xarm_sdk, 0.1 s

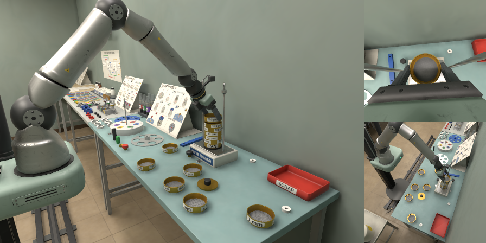R 712 0 205, 58 0 -82, -1 -100 0, 79. Base. Camera 44 -810 500, 51 81 -29, 84 -54 -3
arm.set_servo_cartesian([712.3, -0.1, 205.3, -179.9, -35.3, -0.3])
arm.set_gripper_position(611)
base.move(0.0, 0.0, 0.0)

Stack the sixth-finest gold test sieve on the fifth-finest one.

arm.set_servo_cartesian([712.3, -0.2, 200.3, -179.9, -35.3, -0.3])
arm.set_gripper_position(534)
